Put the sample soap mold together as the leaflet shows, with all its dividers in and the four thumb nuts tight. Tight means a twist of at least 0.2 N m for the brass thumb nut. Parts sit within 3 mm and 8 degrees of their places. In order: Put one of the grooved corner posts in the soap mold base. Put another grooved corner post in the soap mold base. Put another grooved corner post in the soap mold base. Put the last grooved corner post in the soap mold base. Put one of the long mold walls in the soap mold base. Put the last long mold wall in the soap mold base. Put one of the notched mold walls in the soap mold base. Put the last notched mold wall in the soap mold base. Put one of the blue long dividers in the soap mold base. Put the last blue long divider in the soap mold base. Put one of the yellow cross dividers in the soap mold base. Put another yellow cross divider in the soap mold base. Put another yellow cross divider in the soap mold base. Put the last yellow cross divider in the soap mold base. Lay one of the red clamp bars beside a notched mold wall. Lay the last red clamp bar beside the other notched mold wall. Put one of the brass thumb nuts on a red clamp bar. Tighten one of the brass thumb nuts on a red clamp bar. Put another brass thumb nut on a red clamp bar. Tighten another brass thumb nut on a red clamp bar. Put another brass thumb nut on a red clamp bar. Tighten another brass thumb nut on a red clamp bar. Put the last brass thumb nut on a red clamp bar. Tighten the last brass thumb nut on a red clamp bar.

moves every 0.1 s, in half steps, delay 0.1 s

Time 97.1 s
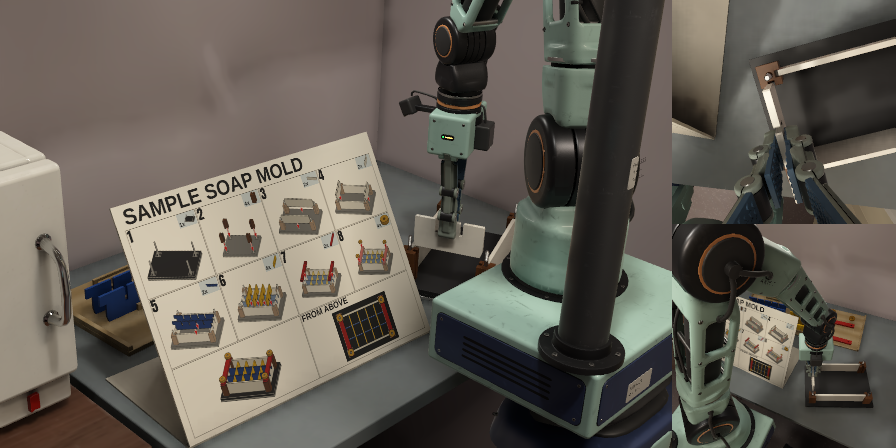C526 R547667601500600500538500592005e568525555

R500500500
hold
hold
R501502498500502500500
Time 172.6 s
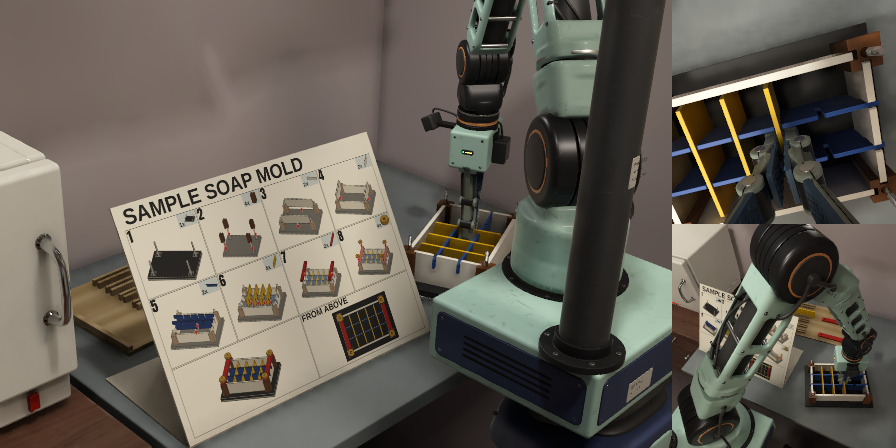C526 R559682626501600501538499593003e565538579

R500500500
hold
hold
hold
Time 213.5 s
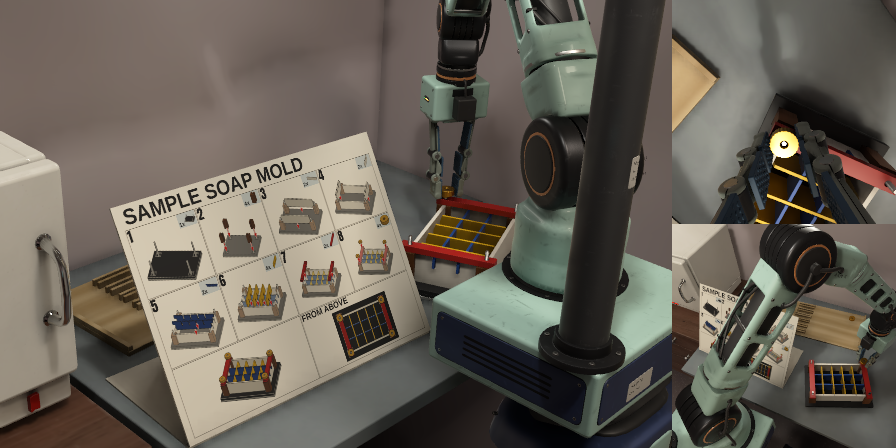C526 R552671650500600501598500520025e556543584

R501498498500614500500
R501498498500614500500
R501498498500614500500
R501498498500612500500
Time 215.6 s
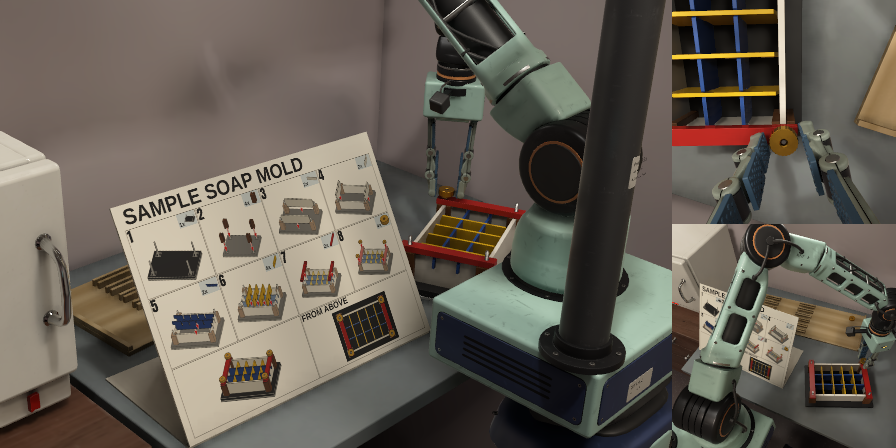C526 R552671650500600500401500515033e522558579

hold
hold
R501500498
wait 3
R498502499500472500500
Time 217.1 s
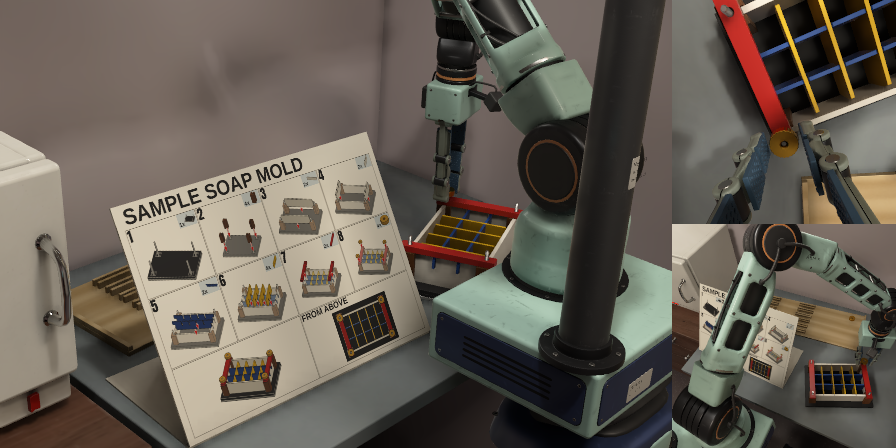C526 R552672650500600500460500409033e533551580

R500500500500394500500
R500500500500394500500
R500500500500394500500
R500500500499396502500
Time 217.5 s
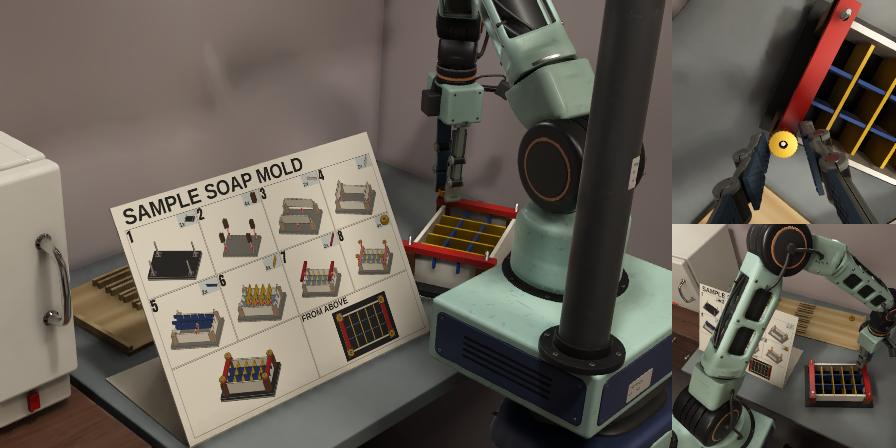C526 R552672649500600501539500408033e541547581

R500500500499396502500
R500498500500394500500
R500498500500394500500
R500500500500394500500
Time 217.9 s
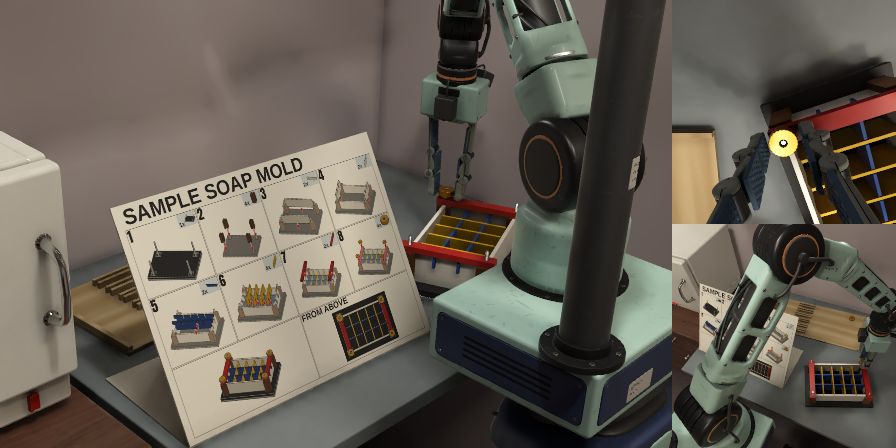C526 R552671650500600501594500465033e549544582

R500500500500394500500
R500500500500394500500
R500500500500394500500
R500500500500396500500
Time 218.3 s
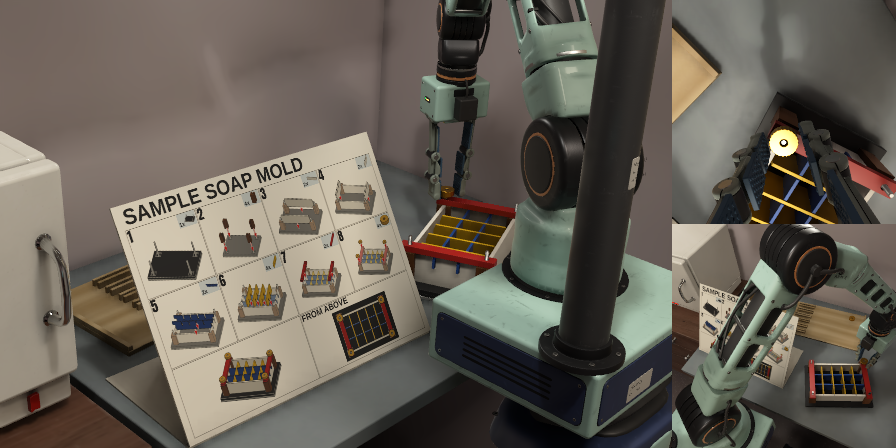C526 R552671650500600501589500545033e556543584

R500500500500398500500
R500500500500414500500
R500500500500434500488
R500500500500462500500
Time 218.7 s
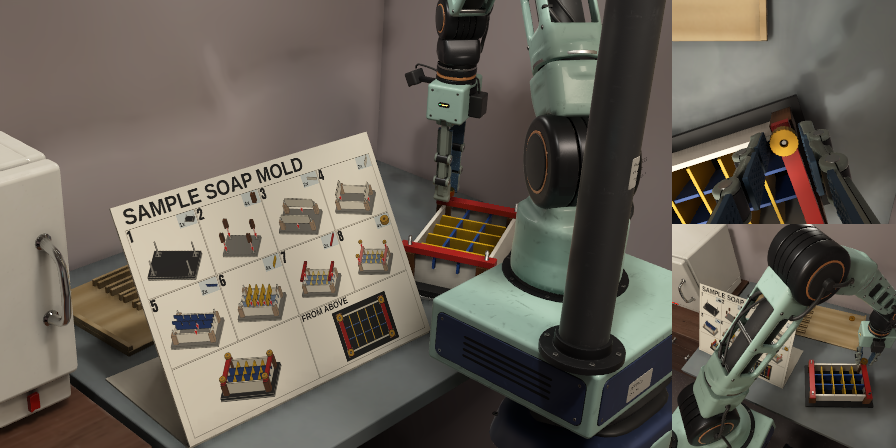C526 R552671650500600501539499592032e563543585

hold
hold
hold
R500500500500500500493
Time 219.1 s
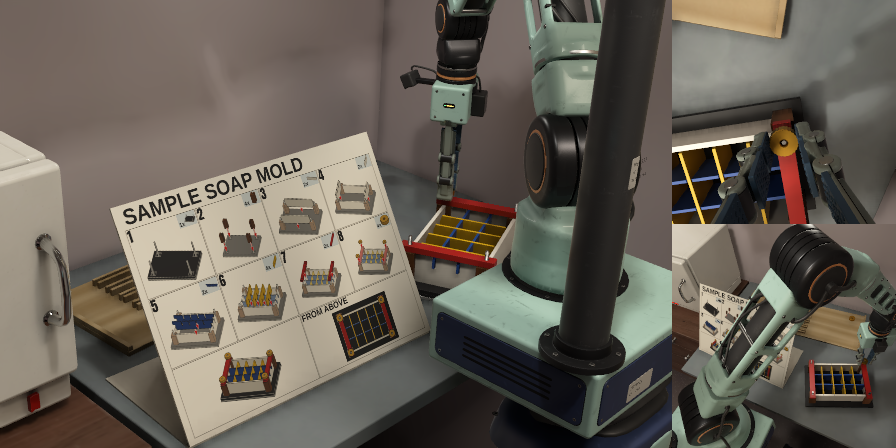C526 R552671650500600501529499596025e565543585

R500500500500500500504
hold
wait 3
R500502500500528500500
R498502499500558500500
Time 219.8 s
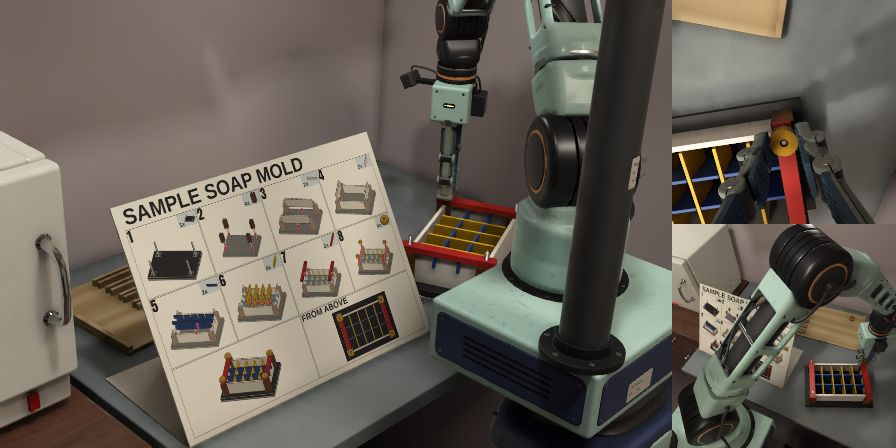C526 R552671650500600501532499595025e565543585

R498502499500580500500
R500502500500598500500
R500502500500604500500
R500502500500606500500
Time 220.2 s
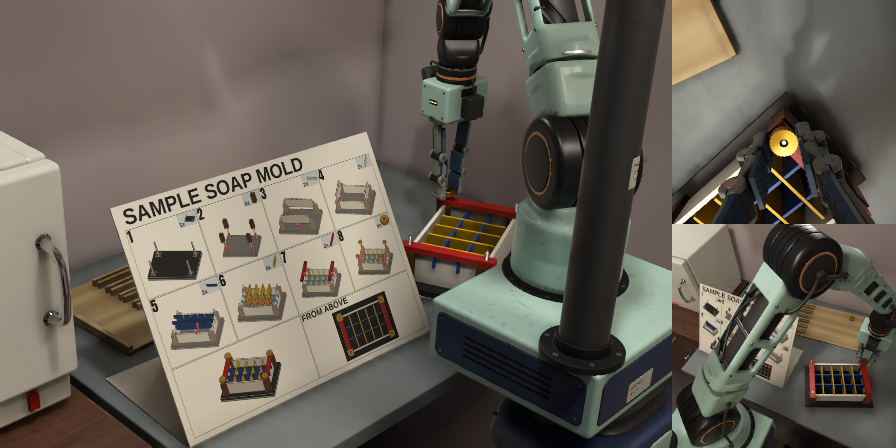C526 R552671650500600501583499556025e559543584

R500502500500608500500
R500502500500606500500
R500502500500608500500
R500502500500606500500
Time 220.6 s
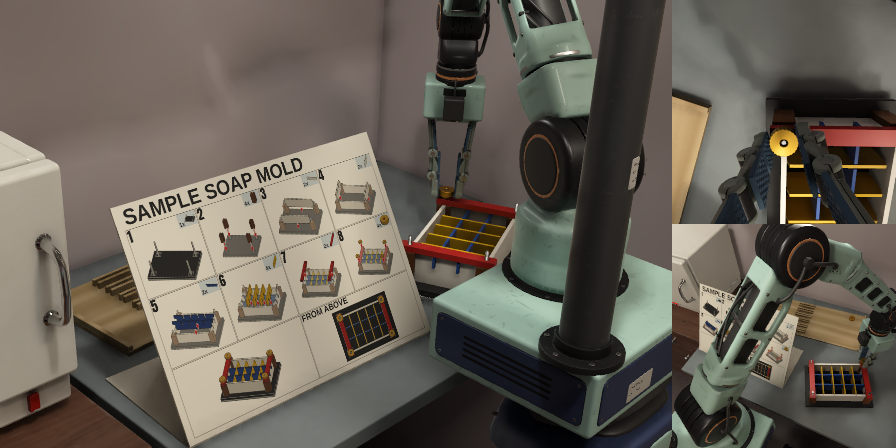C526 R552671650500600501598500478025e552544583

R500502500500606500500
R500502500500608500500
R501502498500608500500
R501502498500606500500
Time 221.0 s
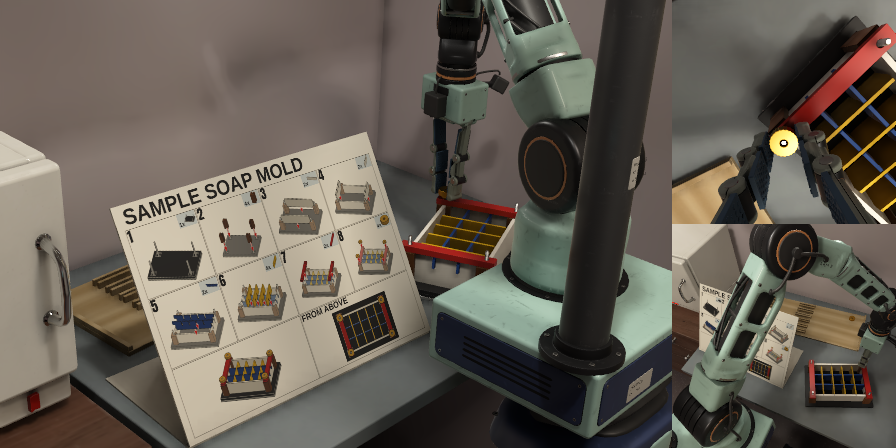C526 R552671650500600500550500414025e544546582

R501502498500604500500
R501502498500606500500
R501502498500608500500
R501502498499608497500e453524496
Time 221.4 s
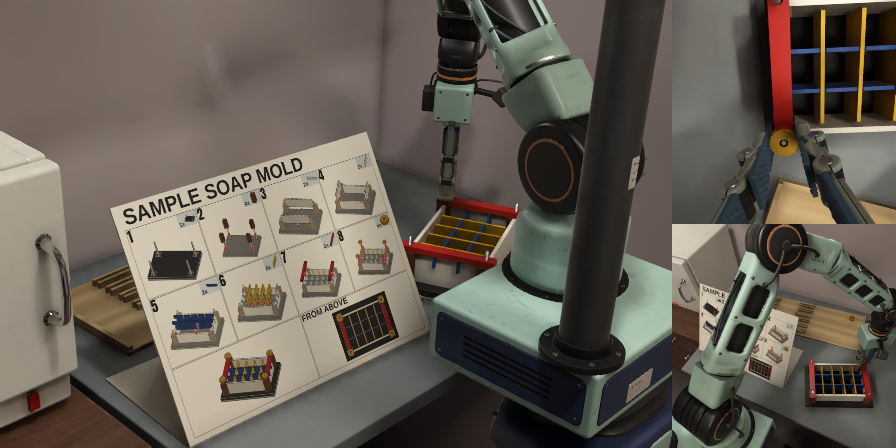C526 R552671650499600500473500404025e537548581

R501502498498606499500
R501502498500606500500
R501502498500606500500
R501500498498604499500
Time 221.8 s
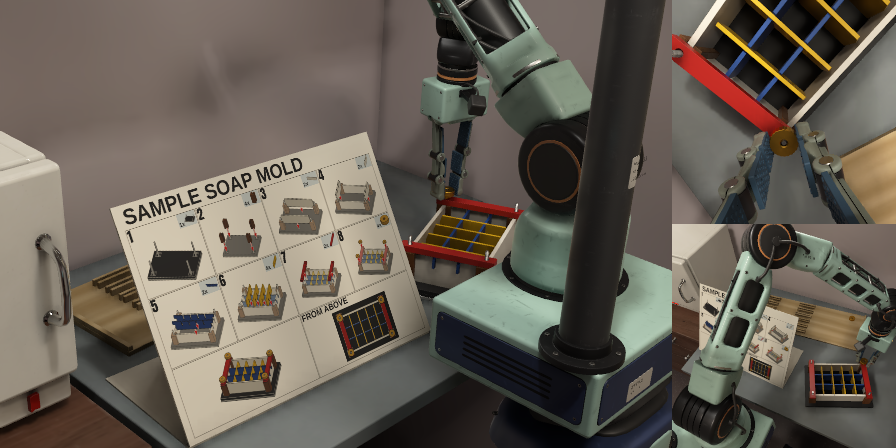C526 R552671650499600501411500454025e528553580

R501500498498588499500
R501500498498568499515
R501500498498536499508
R501500498500512500500
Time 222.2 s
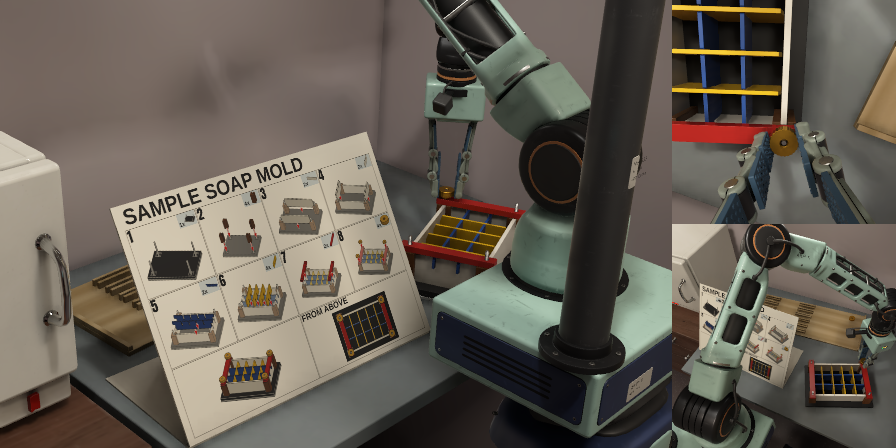C526 R552672650500600500401500513025e523557579

hold
hold
hold
hold
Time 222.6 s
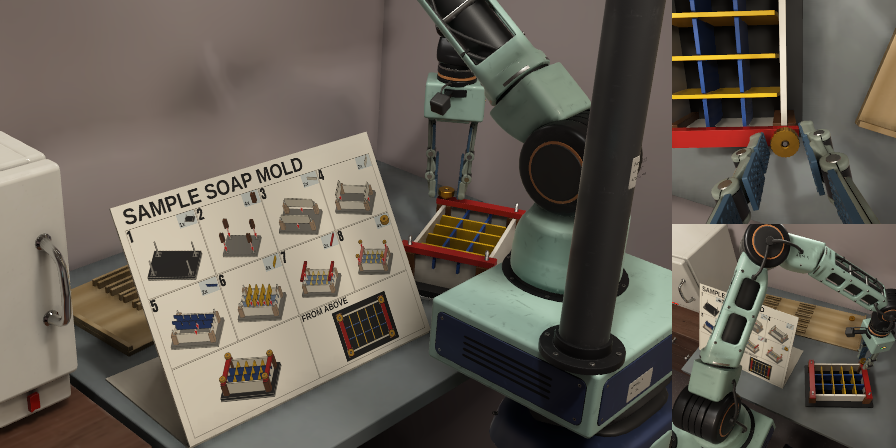C526 R552672649500600500401500515033e522558579

hold
R500500500500472500500
R500502500501442498500
R500500500500418500500
R500500500498402499500
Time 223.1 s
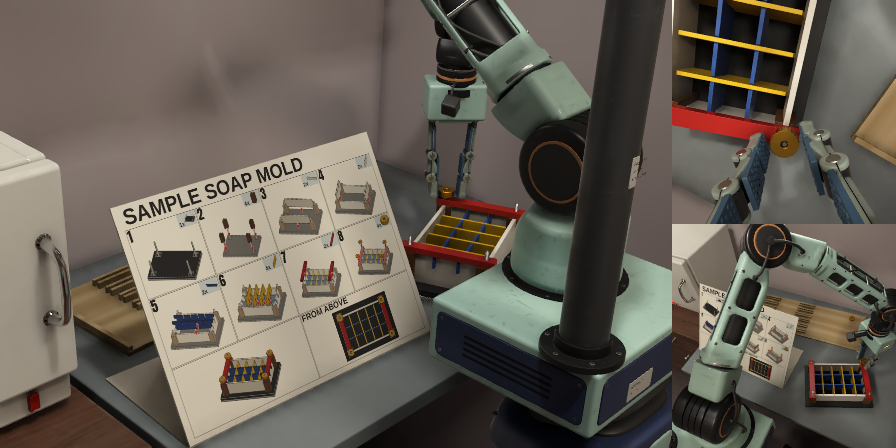C526 R552672649500600500401500485033e524556579

R500500500500396500500
R499500502500396500500
R500498500500394500500
R500498500500394500500e530484503
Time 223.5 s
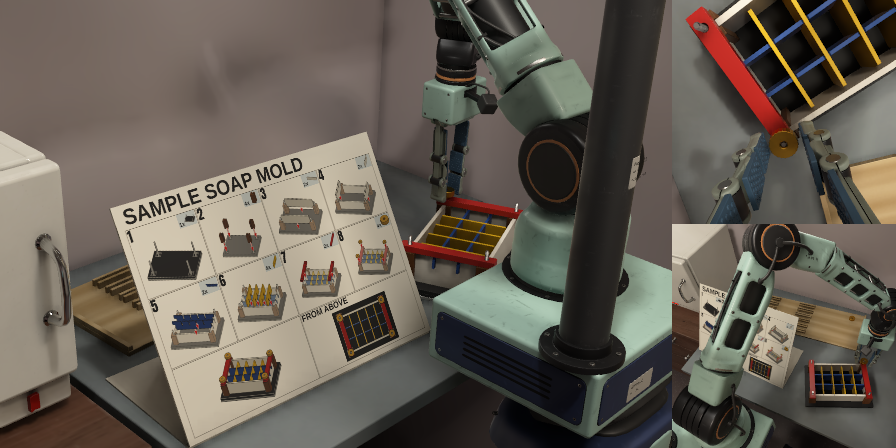C526 R552672650500600500442500419033e531551580

R500500500500394500500
R500500500500394500500
R500500500499394502500
R500500500499394502500
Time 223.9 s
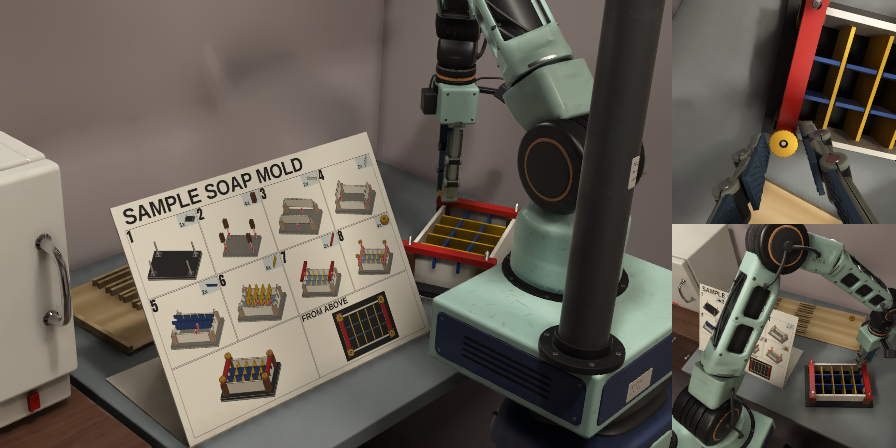C526 R552672650500600501519500402033e538548581

R500500500500394500500
R500500500500394500500
R500500500500394500500
R500498500500394500500
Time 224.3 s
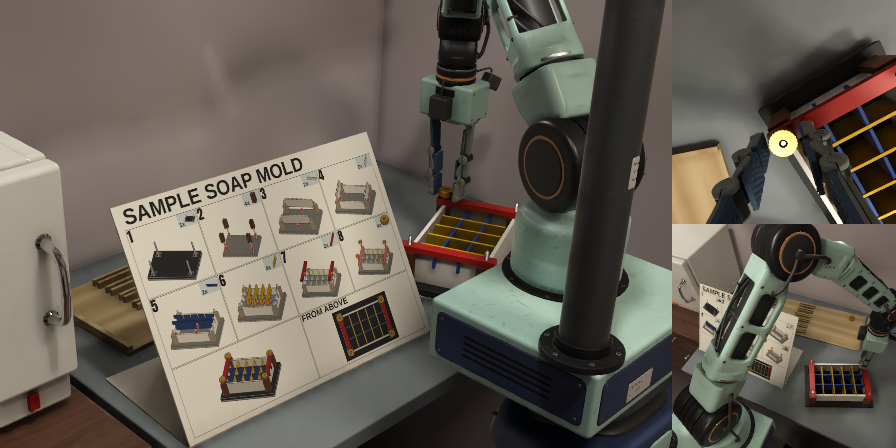C526 R552672650500600500585500447033e546545582

R500500500500394500500
R500500500500394500500
R500500500500394500500
R500500500500392500500
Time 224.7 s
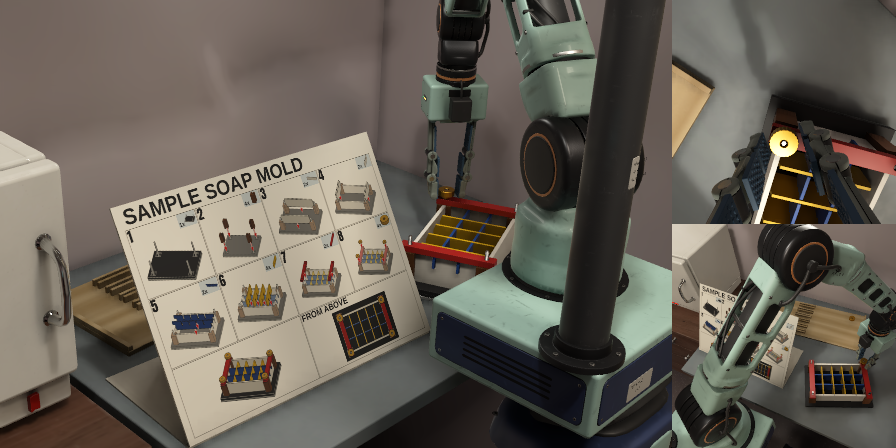C526 R552671650500600501597500525033e554543583

R500500500500394500500
R500500500500396500500
R500500500498412499500
R500500500500434500488
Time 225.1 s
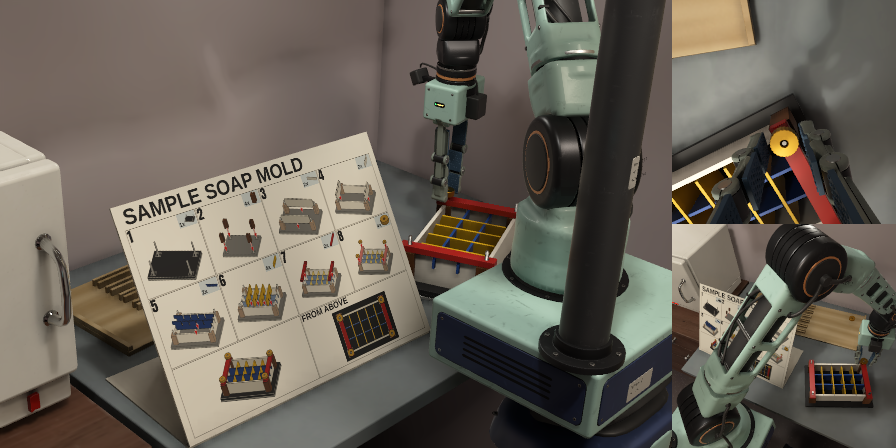C526 R552671650500600501550499586033e562543584

R500500500499462502500
hold
hold
R500500500500500500492
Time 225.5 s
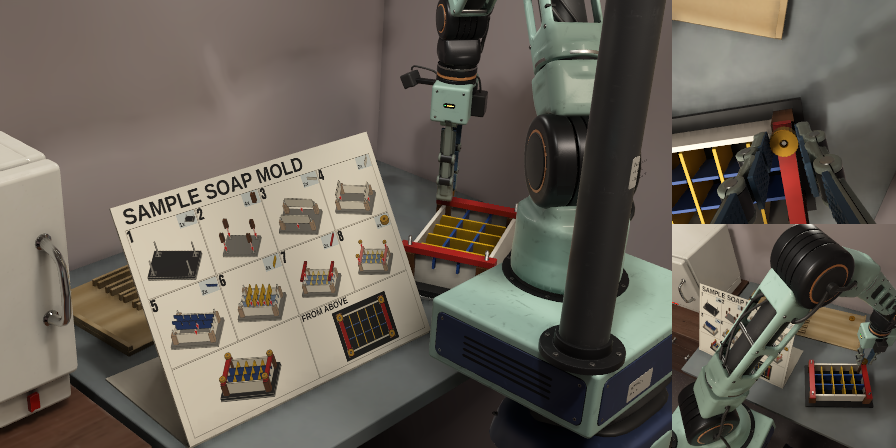C526 R552671650500600500528500596026e565543585

hold
hold
hold
R500500500500528500500
R500500500500558500500
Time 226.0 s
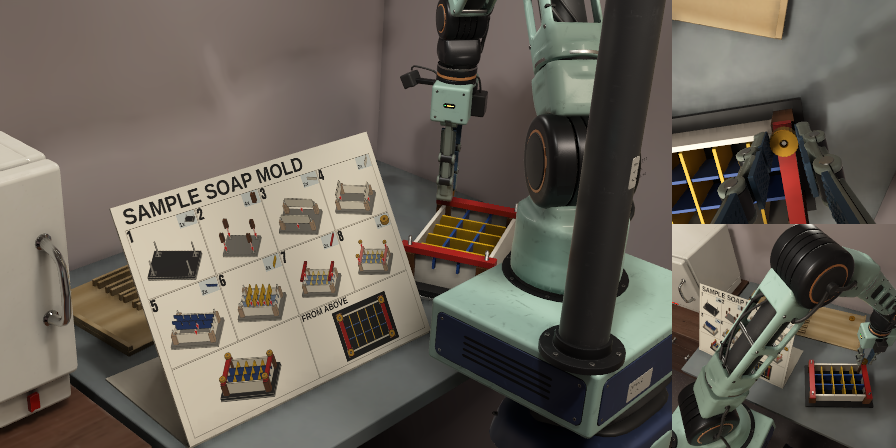C526 R552671650500600500531500595026e565543585

R500502500500582500500
R500502500500598500500
R500502500498604499500
R500502500498606499500
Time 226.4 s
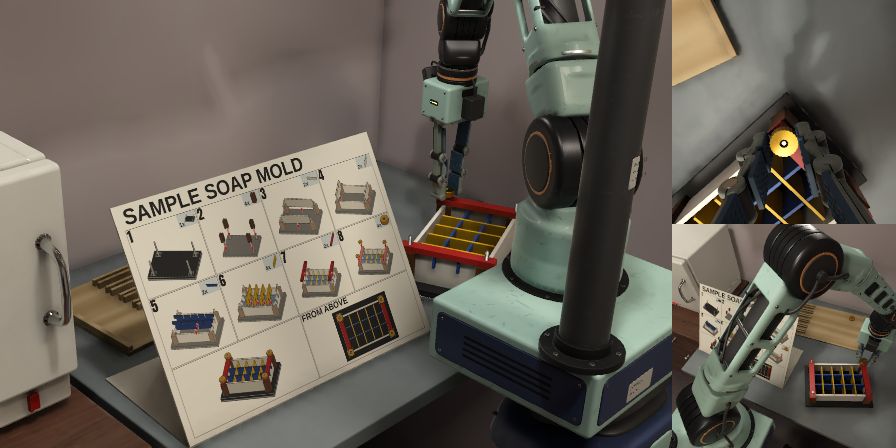C526 R552671650499600501583500556026e560543584

R500500500500606500500
R500500500501606498500
R500500500501606498500
R500500500500606500500
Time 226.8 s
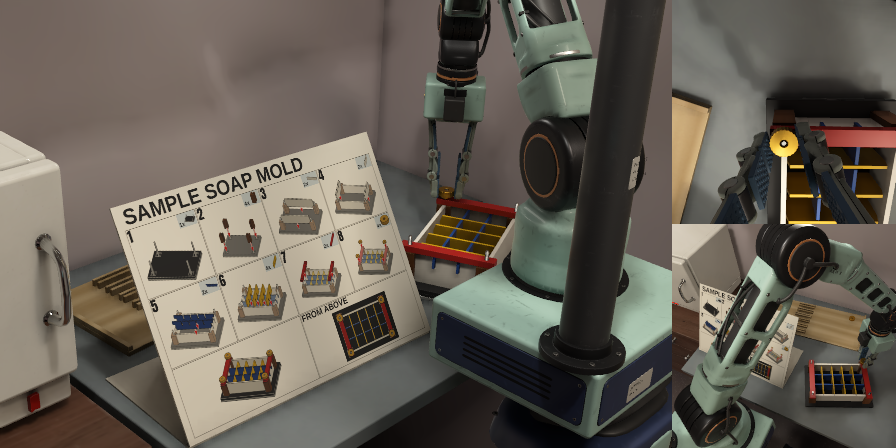C526 R552671650500600501598500478026e552544583

R500500500500606500500
R500500500500606500500
R501500498500608500500
R500500500500608500500
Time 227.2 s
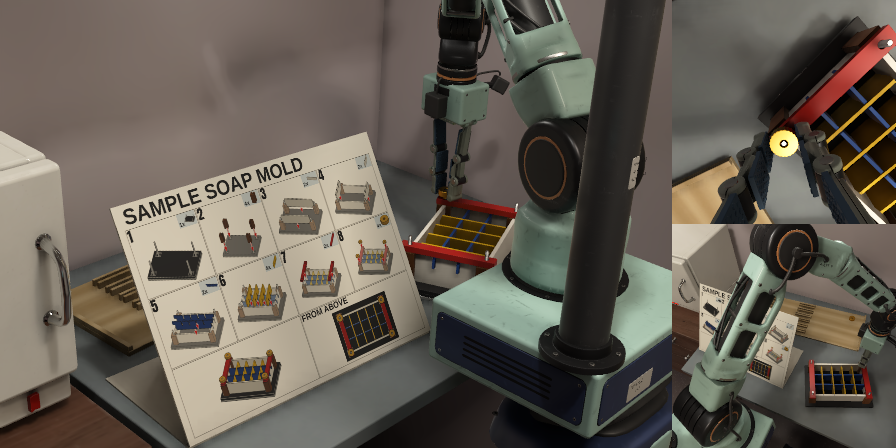C526 R552672650500600500551501414025e544546582

R500500500500606500500
R500500500499606497500
R500500500499606497500
R500500500500606500500
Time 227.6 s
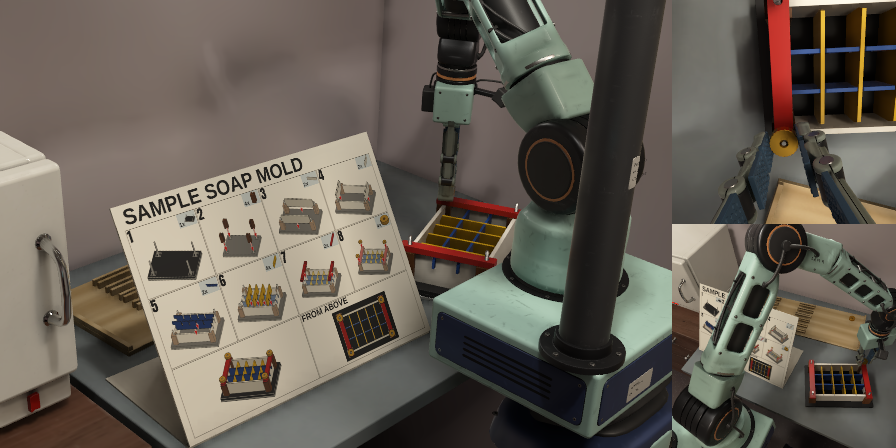C526 R552672650500600500472500404025e536549581

R501500498500606500500e459522494
R501500498500606500500
R500500500501606498500
R500500500499604497500
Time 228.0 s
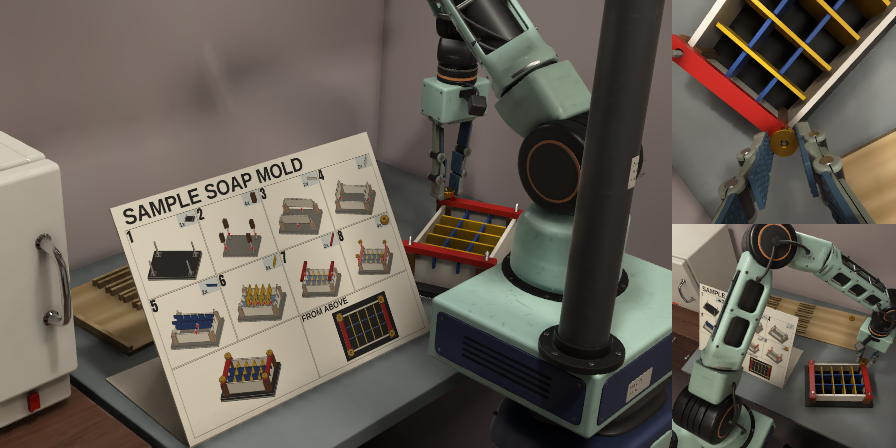C526 R552672650499600500411500454025e528553580

R500500500498590499500
R500500500500566500515
R501500498501538498507
hold
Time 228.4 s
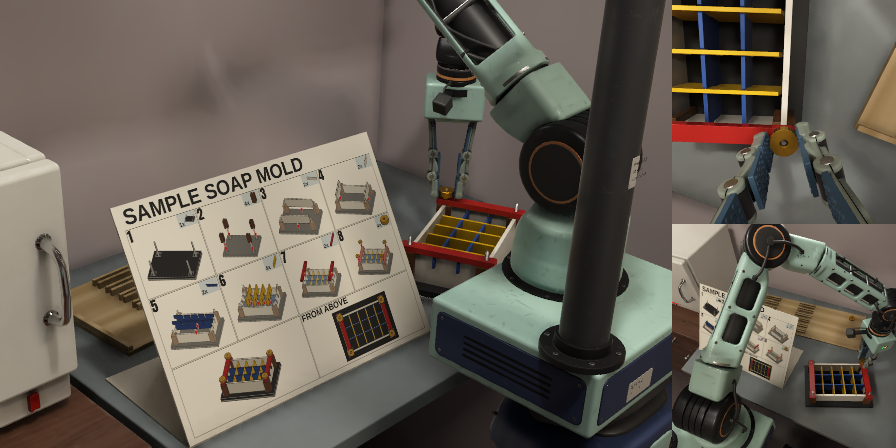C526 R552672650500600500401500512029e522558579

hold
hold
hold
R500500500500472500500
R500500500500444500500
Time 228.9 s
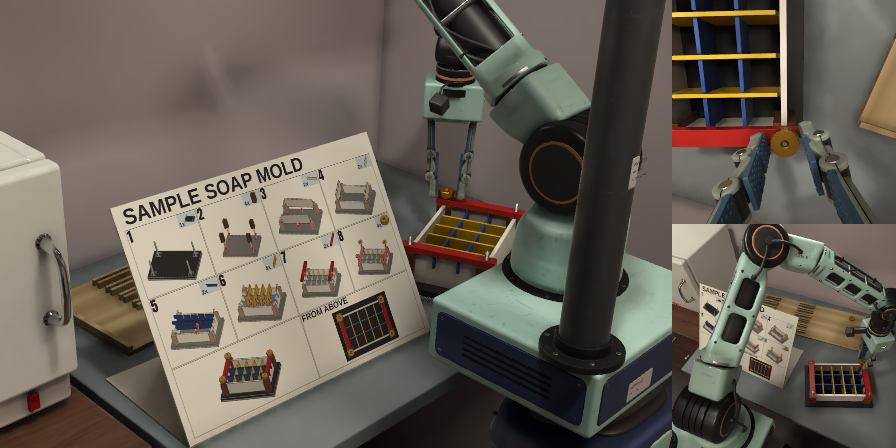C526 R552672649501600500401501514033e521558579

R500500500499420502500
R500500500500402500500
R499500502500396500500
R500500500500394500500
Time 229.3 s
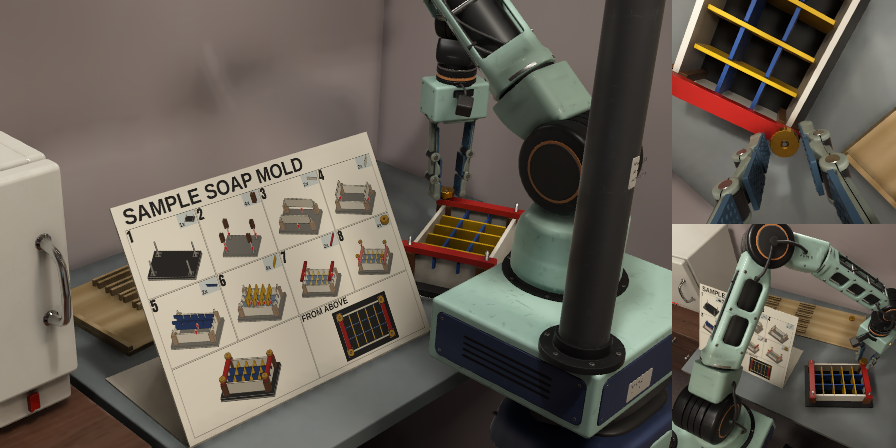C526 R552672650500600500409500458033e527554580

R500500500500392500500
R500498500500392500500
R500500500500394500500
R500500500499396502500
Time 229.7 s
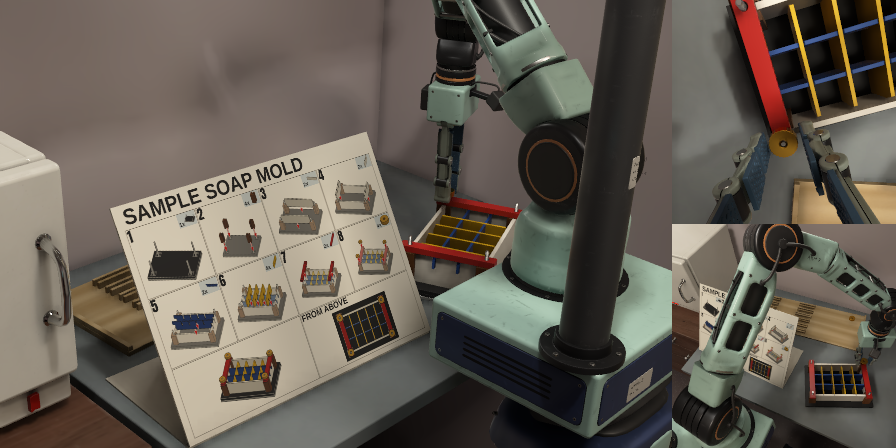C526 R552672650501600501470501405033e535549581

R500500500499394502500
R500500500500394500500
R500500500500396500500
R500500500500394500500
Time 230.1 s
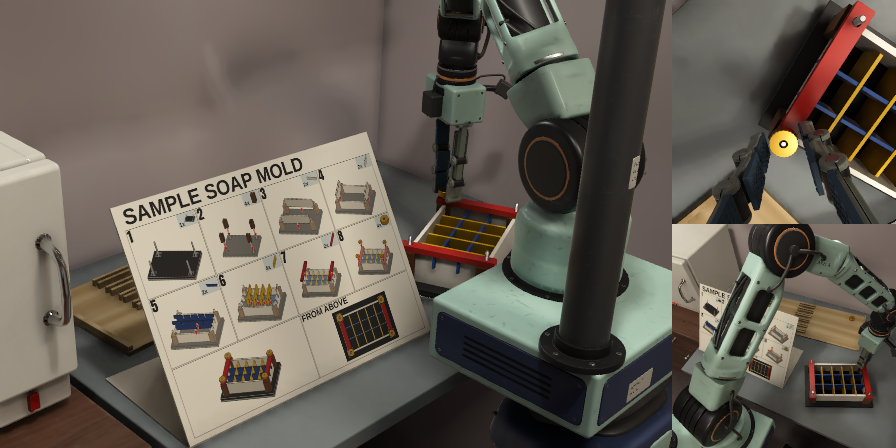C526 R552672650500600500548500412033e543546582

R500498500500394500500
R500498500500394500500
R500500500500394500500
R500500500500394500500
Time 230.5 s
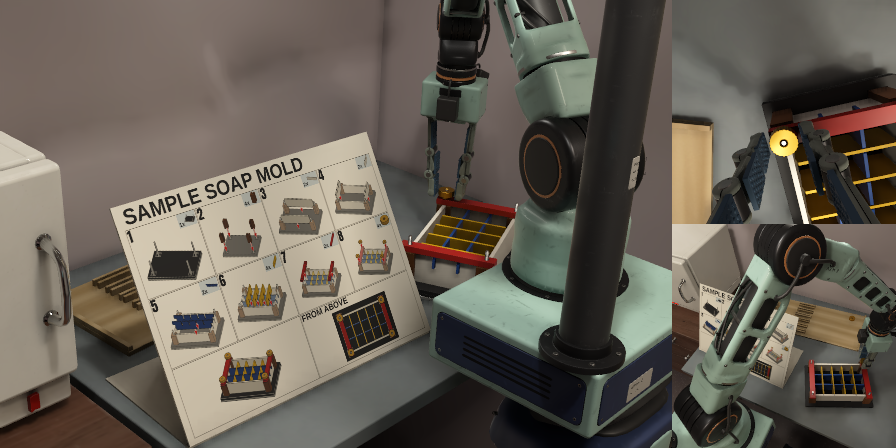C526 R552671650500600501597500474033e551544583

R500500500500396500500
R500500500500394500500
R500500500500392500500e526500506
R500500500498398499500
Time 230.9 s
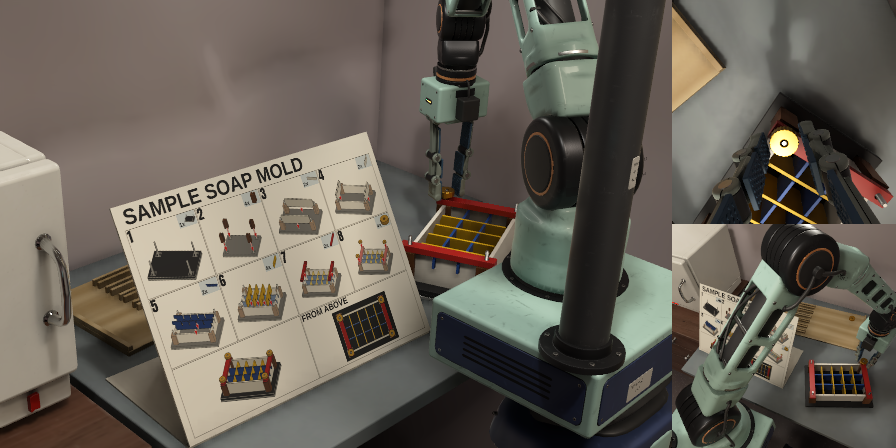C526 R552671650500600501585499553033e558543584

R498500499500412500500
R500500500500432500482
R500500500500464500500
hold
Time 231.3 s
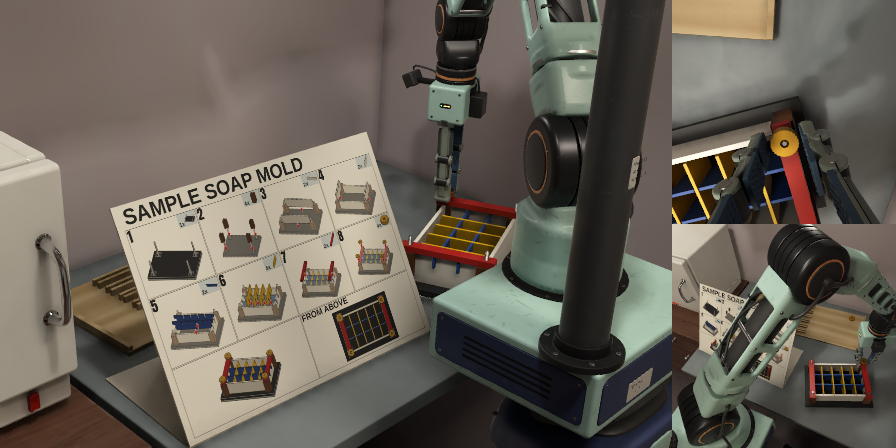C526 R552671650500600501533499594032e563543585

hold
R500502500500500500500
hold
hold
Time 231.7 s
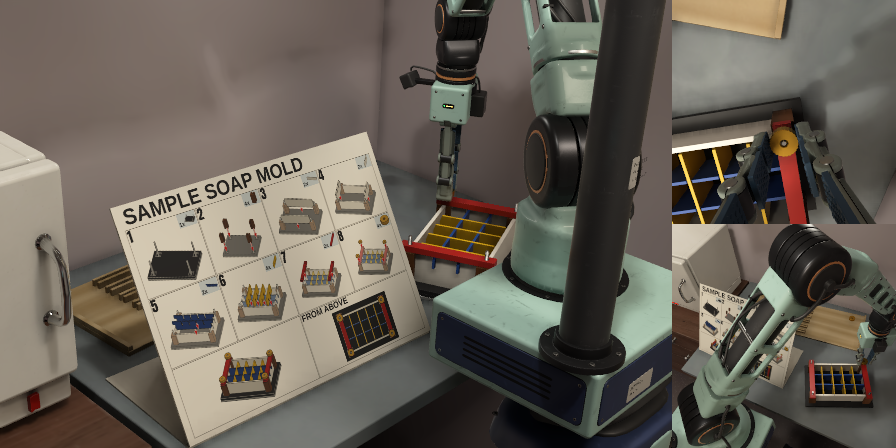C526 R552671650500600501529499596026e564543585

hold
R500502500500530500500
R500502500499562502500
R500502500500588500500
R500502500500606500500
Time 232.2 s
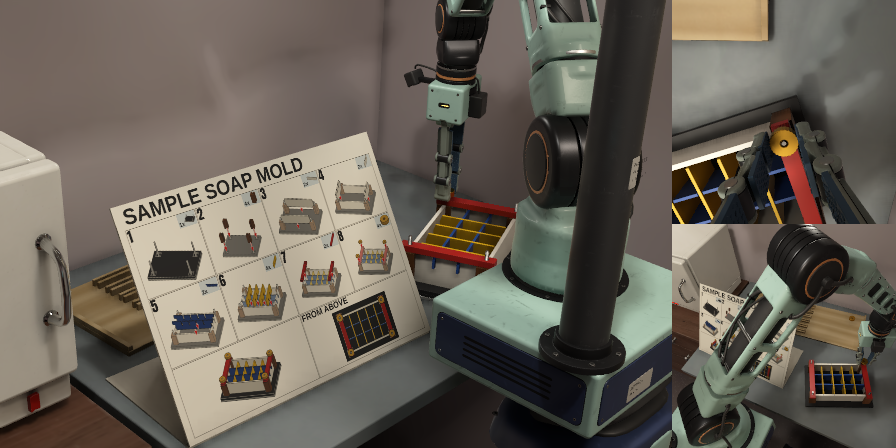C526 R552671650500600501550499587026e562543585

R500502500498612499500
R501502498498614499500
R501502498500616500500
R501502498500616500500
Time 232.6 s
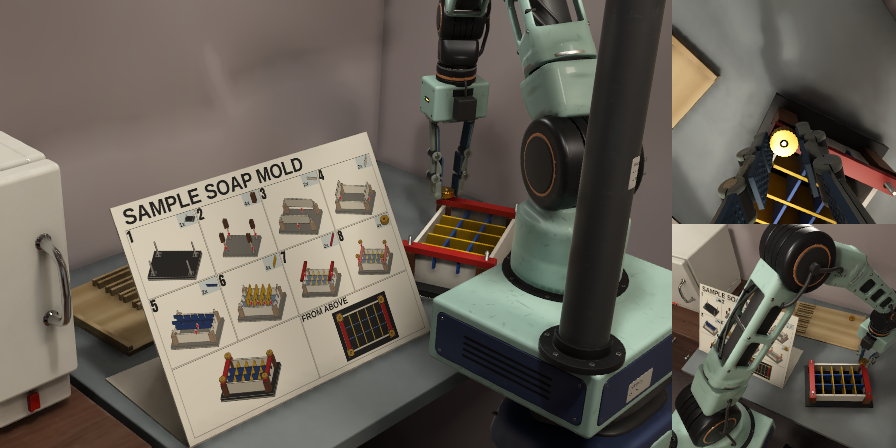C526 R552671650500600500598500521026e554544584

R501502498500614500500
R500502500500614500500
R500502500500614500500
R500502500500614500500
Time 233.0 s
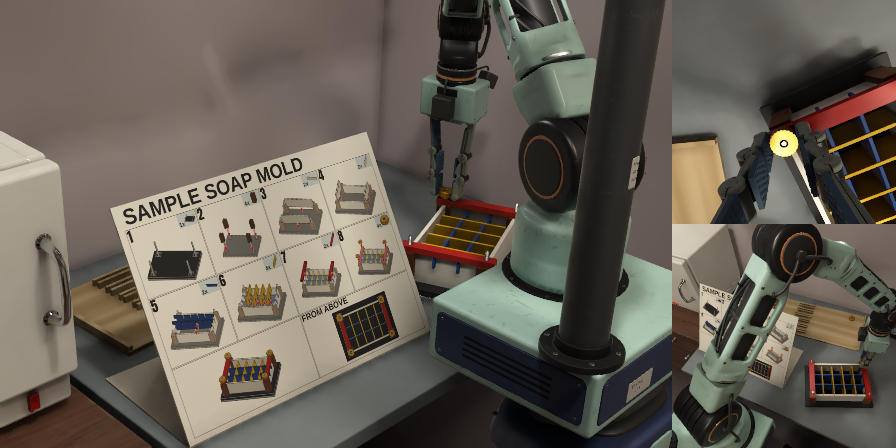C526 R552672650500600501578500438026e546545582

R500502500500614500500
R500502500500610500500
R500502500500596500500
R500502500498578499500
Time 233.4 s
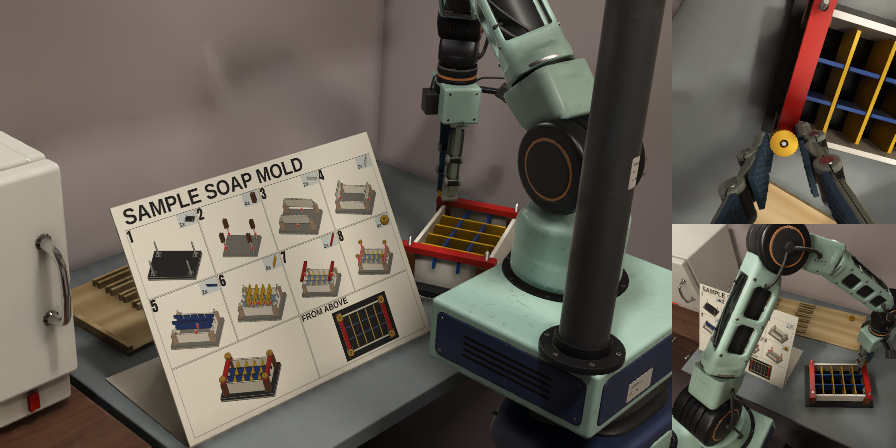C526 R552672650500600500504501400026e538548581

R500500500498566499500
R500500500501560498500
R500500500501558498500
R500500500500554500500
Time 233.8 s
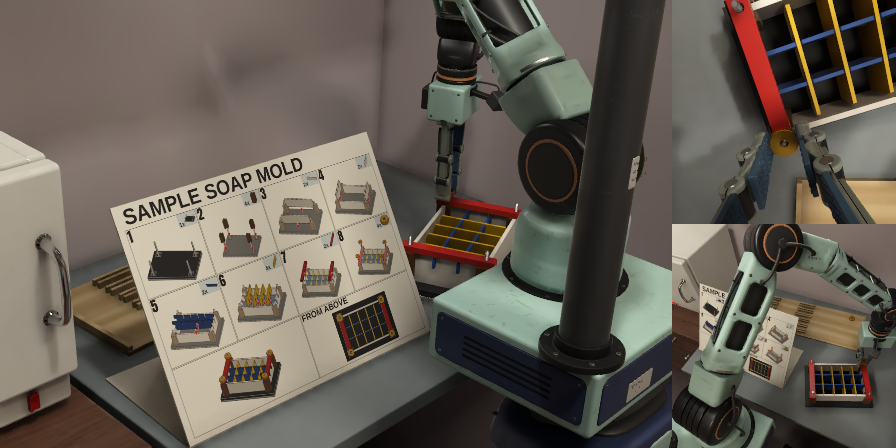C526 R552672650500600500452500412026e533551580

R500500500500542500500
R500500500500526500500
R500500500500520500500
R500500500500500500500
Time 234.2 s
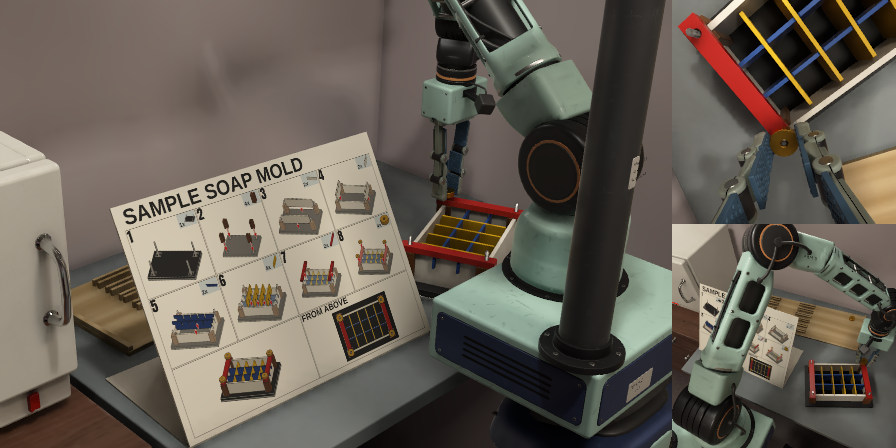C526 R552672650500600500427500431025e530552580

hold
hold
hold
hold
R500500500500504500500
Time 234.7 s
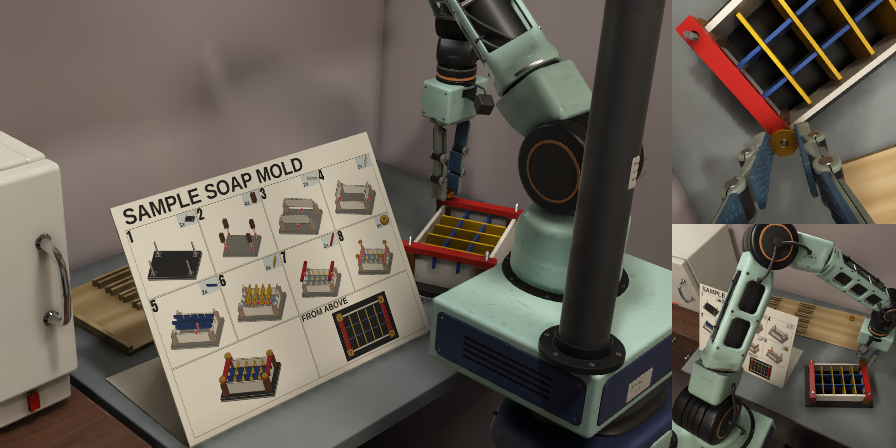C526 R552672650500600500427500432025e530552580

R500500500500528500500
R502502501500552500500
R502502501500540500500
hold
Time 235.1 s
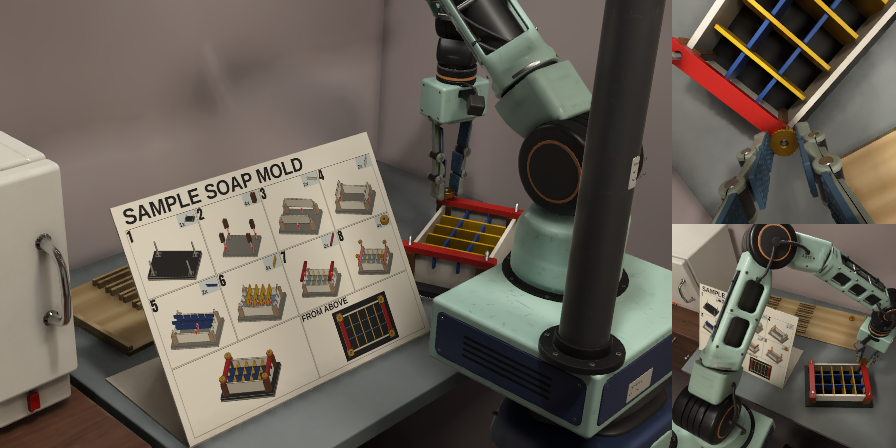C526 R552672650500600500413500450025e528553580

hold
R502502501500504500514
R502502501500504500511
hold
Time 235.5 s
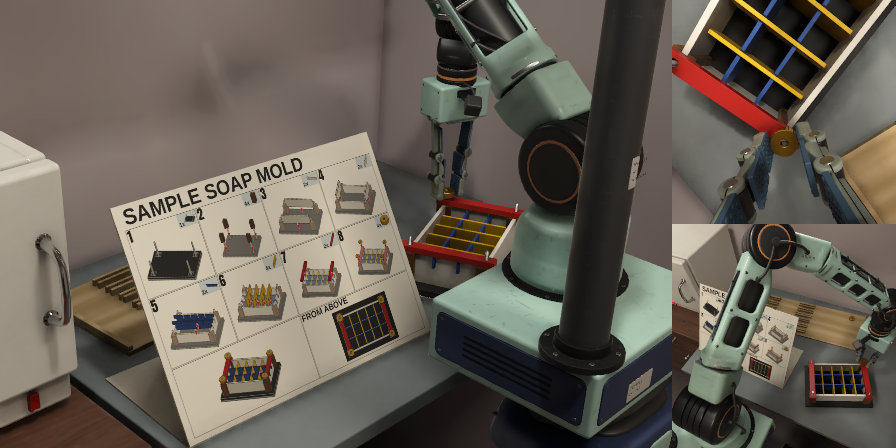C526 R552672650500600500412500453030e528554580

hold
R498496499
R498482499500498500500
R500470500500496500506
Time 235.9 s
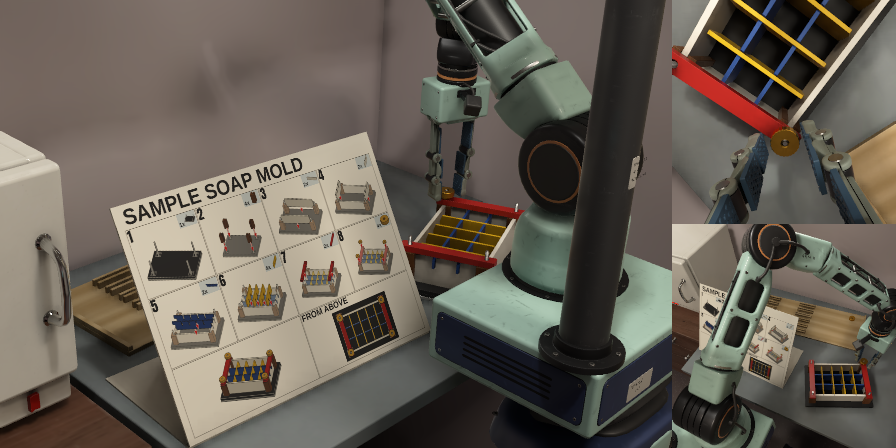C526 R552671650500600500412500453036e528554580

R497470501500492500500
R489480504500484500500
R477490511500464500500
R466498517498442499500
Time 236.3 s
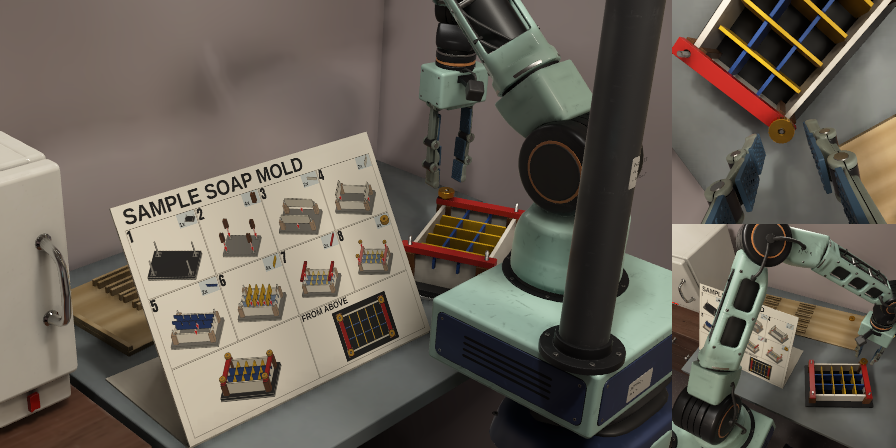C526 R551666650500600500417500444042e528551578

R452500522500422500500
R442502526500404500500
R440500529500398500500
R437500530500398500500
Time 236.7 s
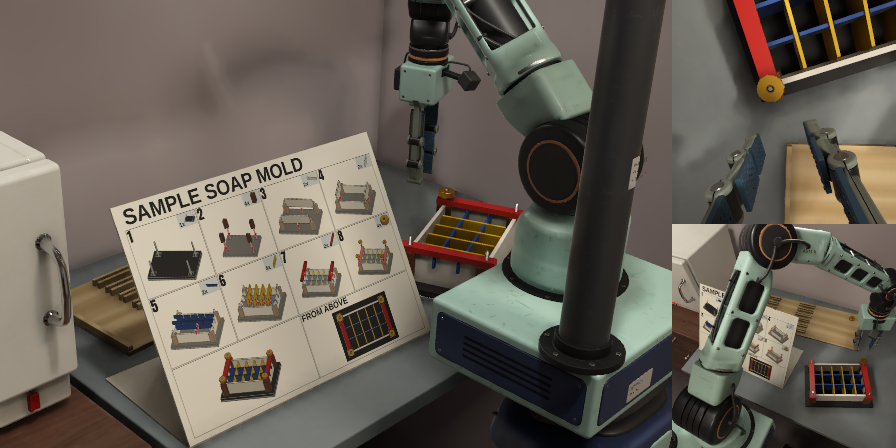C526 R540666655500600500467500406042e530552579

R437500530499396502500
R438500528499396502500
R440500529501396503500
R437502530501396503500
